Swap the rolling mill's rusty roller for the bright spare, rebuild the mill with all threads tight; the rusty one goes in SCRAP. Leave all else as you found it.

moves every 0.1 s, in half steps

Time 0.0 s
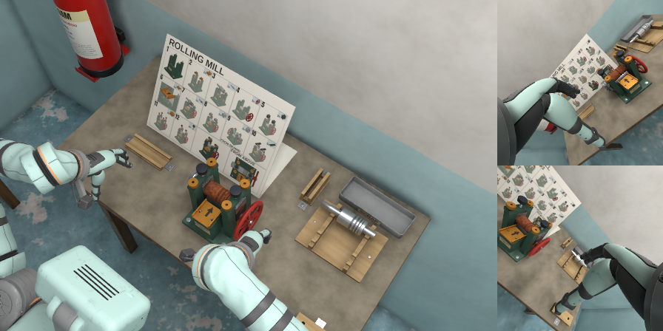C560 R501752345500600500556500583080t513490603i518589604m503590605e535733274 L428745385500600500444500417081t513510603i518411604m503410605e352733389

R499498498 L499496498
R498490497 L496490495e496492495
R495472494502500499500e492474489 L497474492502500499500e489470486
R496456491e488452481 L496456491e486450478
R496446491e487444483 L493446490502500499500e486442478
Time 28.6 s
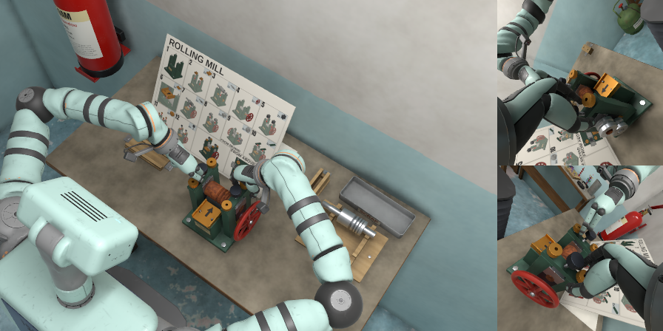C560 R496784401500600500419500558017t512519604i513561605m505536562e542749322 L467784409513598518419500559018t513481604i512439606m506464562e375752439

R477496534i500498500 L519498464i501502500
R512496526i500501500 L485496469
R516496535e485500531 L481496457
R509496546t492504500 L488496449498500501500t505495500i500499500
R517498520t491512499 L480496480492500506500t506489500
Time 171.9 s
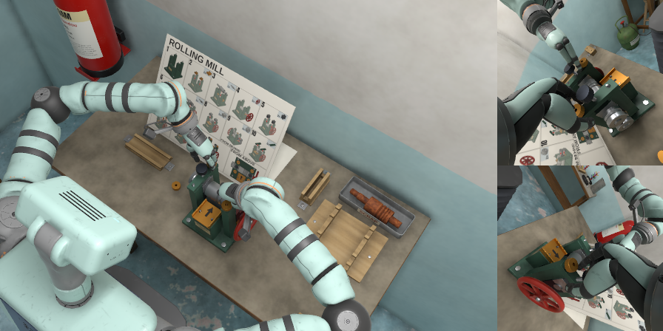C560 R490784393512598518419499559017t513519604i513561606m506537563e545747312 L473785418500600500419500558018t513481604i513439605m505464562e383752438

R459498508i500498500 L539496486i500503500
R474502474i500501500 L521496519i500499500
R466500467 L529496526
R457498475498500501500t506504500 L539498523t492496500
R487498475492500506500t510510500 L514498522t491489499
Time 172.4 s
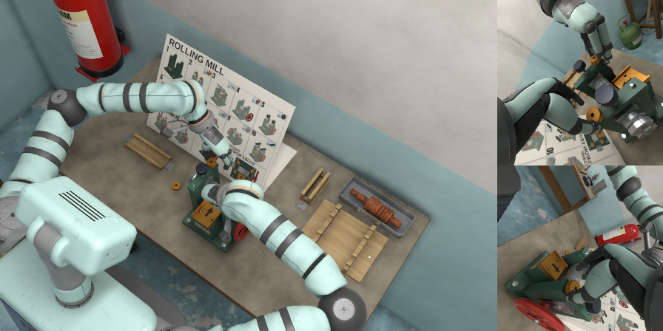C560 R481784390513598518419500559027t509508605i513560605m506537563e544745316 L482785420500600500419500558028t517492605i513440605m505464562e393752437

R525498480484500512500t507514499 L475498520t493485499
R536496501477500516500t502505500 L463496500t498494499
R527496520476496518500t499500500 L469496478502496499500t501499500
R513498518483470510500 L483498483500470500500t502502500
R503498508492444503500t498498500 L495498494498444501500e470470502
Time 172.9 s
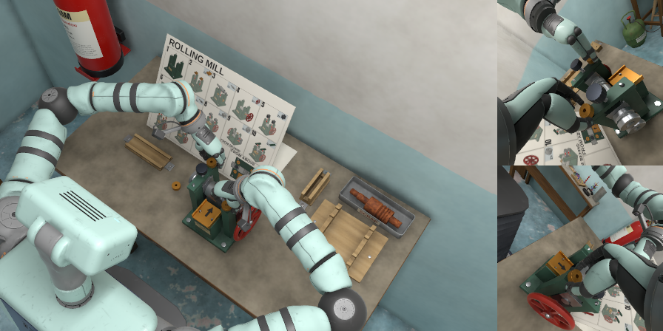C560 R487784390500600500414500551016t514519604i513560605m506537563e544748318 L477785420500600500413500550016t511480604i513440605m505464562e386752438

R500496500498432501500 L499496498500432500500e477458499
R498496497501434502500 L499496498500434500500
R498496497502460499500 L498494497499460498500
R499498498502488499500
R499498498500498500500 L499496498500498500500
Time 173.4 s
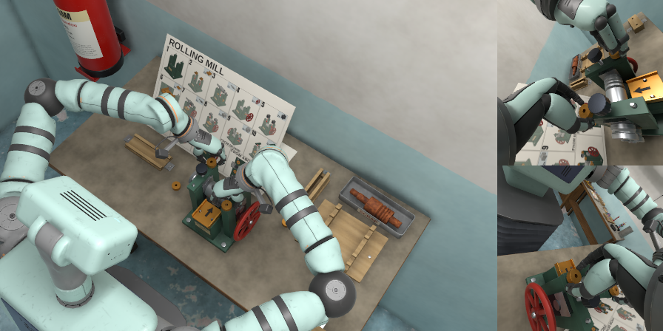C560 R487784391499600500400499509017t513518604i513560605m506537563e541751326 L476785420500600500400500509017t512481604i513440605m505464562e381744438

hold
hold
Rt500502500i500498500 Lt501498500i500502500
Rt500505500i500496500 Lt501496500i500504500
hold
Rt500504500i500496500 Lt500496500i500504500
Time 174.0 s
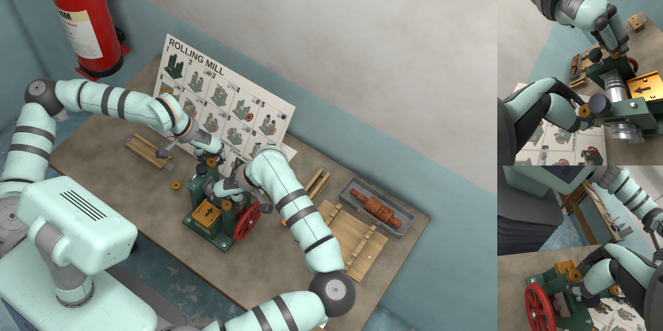C560 R487784391499600500400499509012t513522604i513557605m506537563e540751326 L476785420500600500400500508014t513479604i513442605m505464562e381744438

Rt500504500i500501500 Lt500502500i500504500
Rt501508498i501492498m500500499 Lt500501500i499500500
Rt501517495i502483495m500500497 Lt501491498i501508498m500500499
Rt502523491i504475490 Lt502481495i503517494m500500497
R498498497500506500500m500500497 L498498497500506500500t502474491i504523490
R499498498500536500500t502524491i504476490m500500497 L498498497500536500500i503522491m500500497
R499496498499568498500t503524491e517480455 L499498498500568500500i503522491m500500497
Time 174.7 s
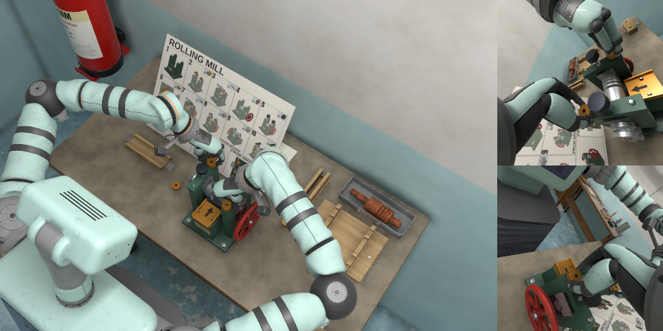C560 R487785391499600500402499521009t512524604i514555605m506537559e542751324 L476785420500600500402500520009t513476604i513446604m505463559e382745438

R499496498499582498500m500500497 L499498498500582500500t502479493i503520493
R499498496502586499500 L499496498500586500500t500478492i504521492m500500497
R499496496502586499500t509524491m500500497 L499498496502586499500t497478492i504523491
R498496497501578502500 L499498496502580499500i505524490m500500497
R499496498501548502500t514523491i496477490m500500498 L500498500500548500500t494479492
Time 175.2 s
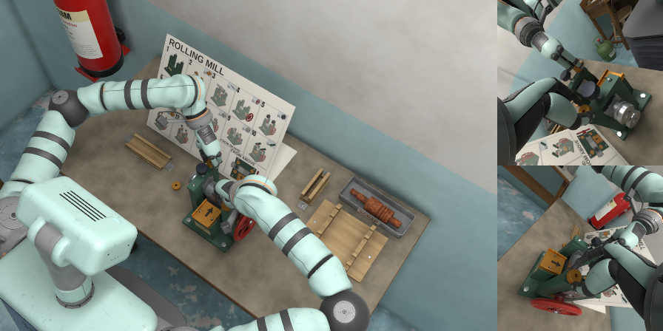C560 R487785390500600500445500584006t506526603i521553605m506537555e544741313 L476785420500600500445500583007t520474604i513446605m505463555e394753437

L501498502500518500500
R497496500500504500500t515524490m500501498 Lt490480492m500499498
Ri502477490
hold
R502498499500500500500t509520493i501483493 Lt493486495i503517494
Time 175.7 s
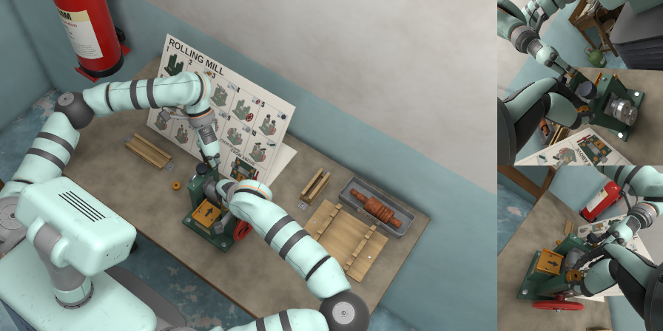C560 R487784391499600500452499588008t512524604i523553605m506538552e544740312 L476785420500600499452501588006t520473604i513447604m506462553e396754436

Rt501506499i492493498 L502496503503496500500t497495499i501506499
R497498500500498500500t498498500i491503500m500500501 Lt500500499i500499500m500500501
Rt500498500i496502500 Lt500501500i500499500
R503498500500498500500t500498500i498502500 L502498503500496500500t499502500i500499500
R500498497500474500500t501498500i499502500 L501496502500472500500t498502500i500499499
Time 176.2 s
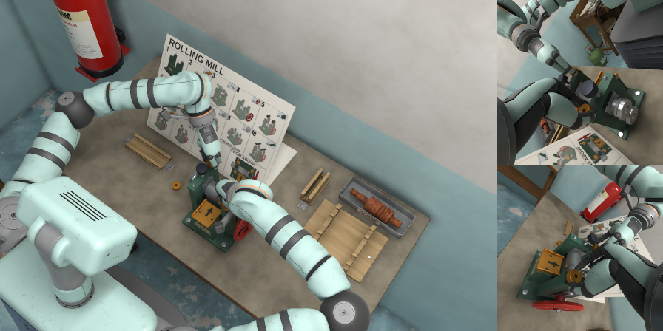C560 R487784391499600500450499587013t510522604i514557605m506538553e544740312 L476785420500600499451501587010t522475604i513444605m506462553e396753436

R498498497500448500500t501493500i499505500m500499501 L499496498501446502500t496506500i500496499m500501501
R496496498500438500500t502494500i499507500m500499504 L499496498502436499500t493508501i500494500m500501504
R499496498500436500500t502496500i499505500m500499506 L497496500502434499500t492508501m500501506
R499498498500434500500t502499500i499501500m500499506 L496496498500434500500t494504501i500498501m500501506
R497498500502438499500m500500505 L498496497499440498500t497501500m500500505
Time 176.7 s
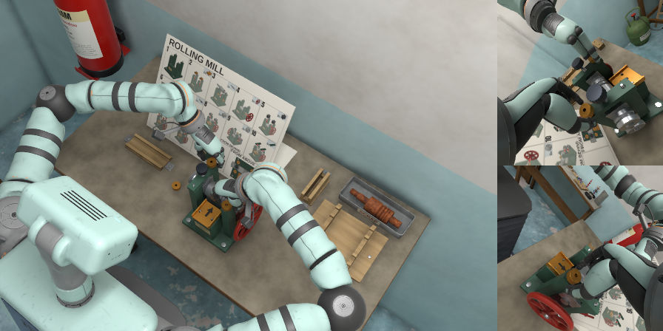C560 R487784390499600500411500546021t512516604i513563605m506536559e543747318 L476785420500600500411500545021t514484605i512438605m506464559e385749438

R497496500502462499500 L499498498499464498500
R498496497500488500500
hold
Rm499500501
R499498498t500502500i500497500 Lt499497500i500503500
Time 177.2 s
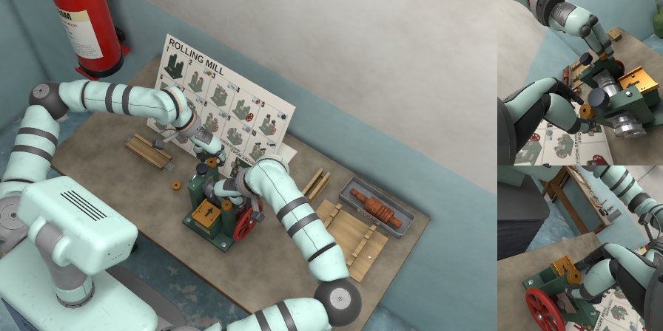C560 R487784390499600500405499531021t512516604i512562605m505537562e542749321 L476785420500600500405500530020t513484604i513438605m506464562e382747438

Rt500505500i500494500 Lt499495500i500505500
Lt500495500i500505500
Rt500504500i500494500 Lt500496500i500505500
Rt500504500i500494500 Lt500496500i500506500
Ri500496500 Lt500496500i500506500
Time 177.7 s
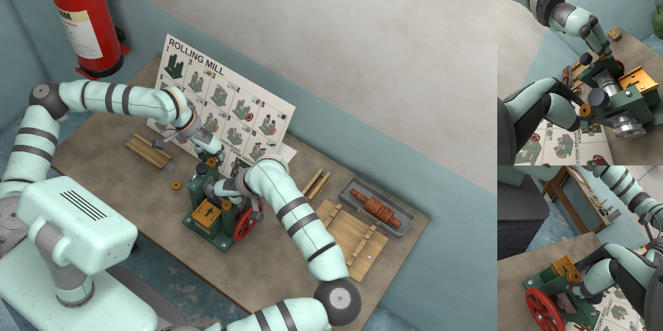C560 R487784391499600500405499531012t512522604i512556606m505536562e542749321 L476785420500600500405500531012t513478605i512444606m506464562e383747438

Rt500504500i500499499 Lt501498500i501504499
Rt501504499i501492498 Lt501490497i502512496m500500499
Rt501512497i502484495m500500498 Lt502482494i503519493m500500497
Rt502519494i504477492 Lt502479493i504521492
R499496498500504500500t502520493i504477491m500500497 L498496497500504500500t502479493i504522492m500500497
R500498497500532500500i504477491m500500497 L498496497501530502500m500500497
R500498497500562497500t502521493 L499496496501560502500i501522491
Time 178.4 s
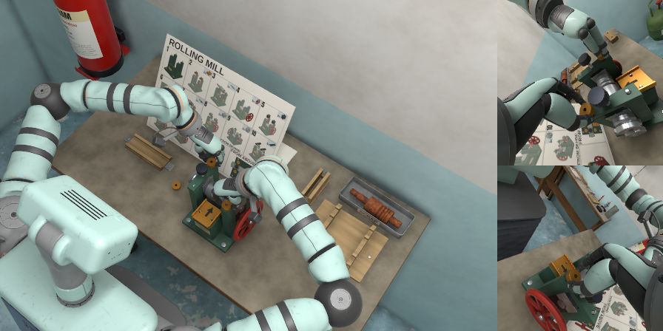C560 R487785391499600500409499541009t512523604i513554605m505537559e543748319 L476785421500600500408500539009t514476604i516445606m506464558e384748438

R500496497500574497500m500500497 L498496494500574500500m500500497
R502496499501570502500t506520493 L498498497499572498500
R500496497501544502500 L500498500500546500500
Rt510520493m500500498 Lt499481493m500500498
L504496502502502499500i494515493
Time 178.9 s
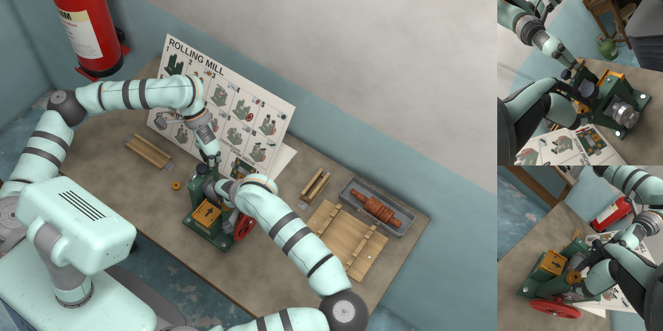C560 R487784391500600500437500577008t506524604i514553605m505537556e544742313 L476785420500600499436500577004t516474604i522451604m506464555e392753437

Rt513521493m500500498
L502498499500500500500
Ri503479492m500501498 Li498518492m500499499
hold
hold
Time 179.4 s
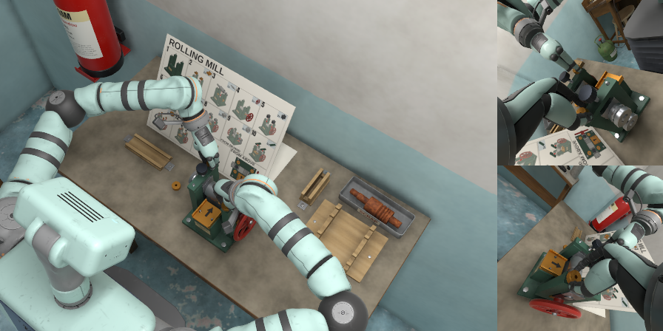C560 R487784390500600500437500578009t510524604i516554606m505538553e544742313 L475785419500600499437501578004t515473604i513449604m506463553e391753437

hold
Ri500477490
hold
Rt505512497i499485495 Lt499490497i501510497
Rt500501500i499499500 L509496509502496499500t500499500i500501500
Rt500499500i500501500 Lt500501500i499499500
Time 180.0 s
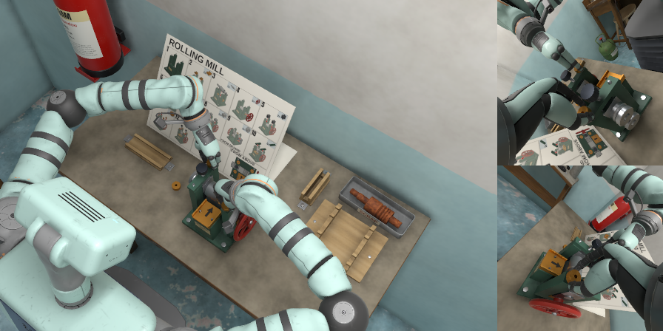C560 R487784391500600500437500578011t510523604i516555606m505538553e544742313 L476784419500600499436501577008t518475604i514447605m506463553e392753437

Rt500499500i501502500 L507498507t499501499
Rt501498500i501502500 L504498505501486502500t497501499i499500499
Rt501497500i501502500 L501498502501456502500t497501500i500500499
R499494498t501494500i499506499m500499503 L498496501502434499500t495506500i500495499m500501503
R498486497t501495500i497505499m500500505 L497496500502426499500t494507500i500493500m500500505
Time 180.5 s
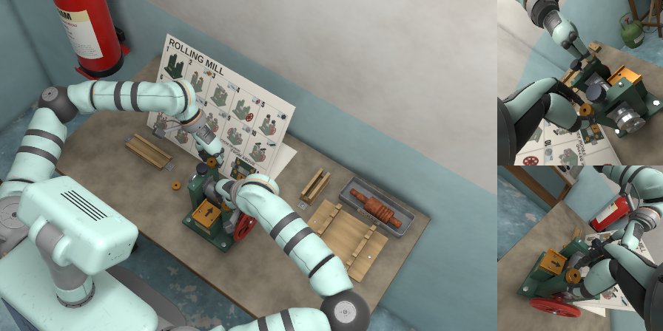C560 R487784391500600500437500578018t511518604i517560606m505537554e544742313 L477785421499600500413499549015t516480604i513442605m506463554e387751438

R498480497t501497500m500500505 L498496497499440498500t495506500i500493500m500500505
R499478498i497501500m500500505 L498496497499470498500t498502501i500497501m500500505
R499480498m500499504 Lm500500505
R499488498m500499504
Lt500499500
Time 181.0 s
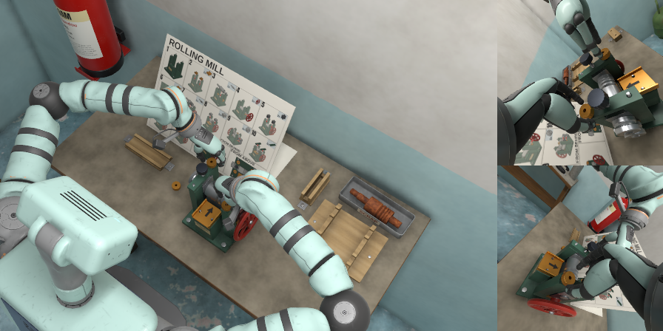C560 R487780390500600500437500578020t512516604i513563606m505536562e544740313 L477785420500600500405500530021t512484605i513438606m506463562e383747438

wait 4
R497498500
hold
hold
hold
Lt500495500i499506500
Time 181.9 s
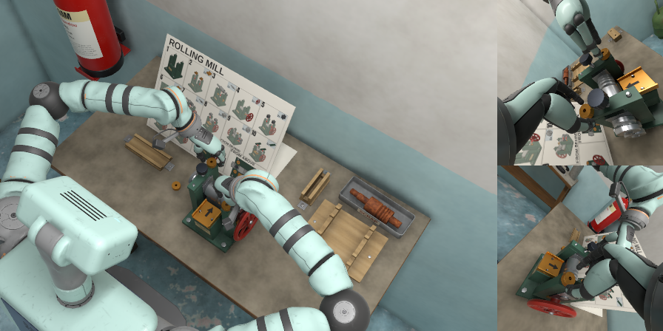C560 R487780391500600500437500578020t512516604i513563606m505536562e544740313 L476785420500600500405500530020t513483605i513438606m506463562e383747438

hold
Lt500495500i500506500
Lt500495500i501507500
Lt500495500i501507500
Lt500497499i500505499
Lt501489497i502512496m500500498
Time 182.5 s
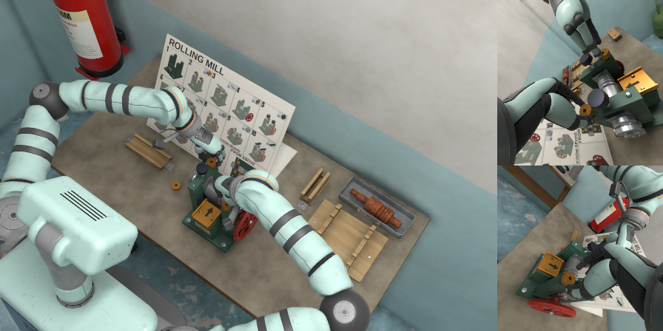C560 R487780390500600500437500578020t512516604i513563606m505536562e544740313 L477784420500600500405500530012t513478605i513445606m506463562e383747438

Lt502481493i503520492m500500497
L499498498500514500500t502478492i504521491
L499498498500544500500t502477492i504522491m500500497
L497498500500566500500
L498496497500574500500m500500497
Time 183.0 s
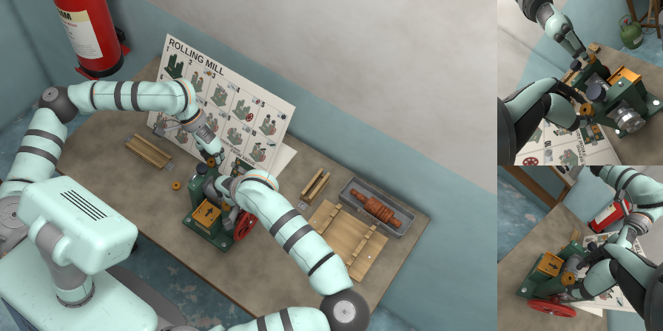C560 R487780391500600500437500578020t512516604i513563606m505536562e544740313 L477785421500600500422500562009t512476604i518446606m506463558e387751438

L498496497502562499500i499523491
L498496497502532499500
Lt505478492m500500498
L496498498
hold
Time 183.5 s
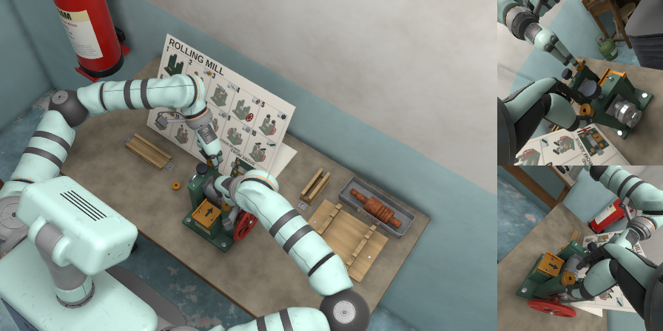C560 R487780390500600500437500578020t512516604i513563606m505536562e544740313 L477785420501600500437500578009t511476604i516446606m506463555e392753437

L499498498500498500500t504488497i500513496
Lt500499500i500501500m500500501
L497496500500482500500t499501500i500499500
L497498500501448502500t500501500i501499500
L497498500500424500500t500502500i500498500
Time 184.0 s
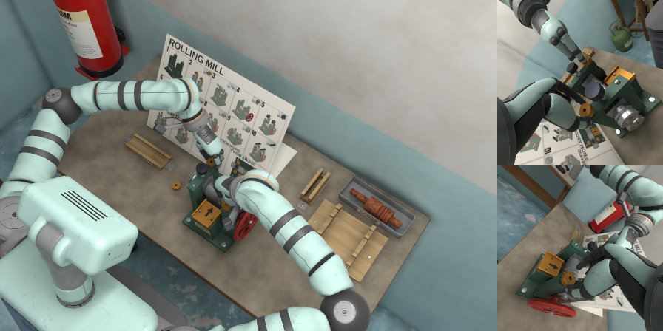C560 R487780390500600500437500578020t512516604i513563606m505536562e544740313 L477785420499600500418499558013t511479605i516443606m506463555e389752438

L497496500499416498500t501502500
L498496497499432498500t501507499i499493499m500500502
L499496496499466498500t501505500i498494499m500501504
Lt501503500i498496499m500500505
Li498499500m500500504
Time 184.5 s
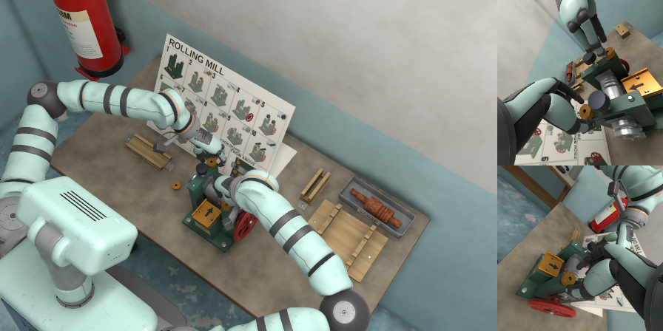C560 R487780390500600500437500578020t512516604i513563606m505536562e544740313 L477785420501600500402501522021t512484604i514437605m506463560e382746438

L499498498500500500500m499500503
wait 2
Lm500500501
Lt501498500i500503500
Lt501495500i500506500
hold
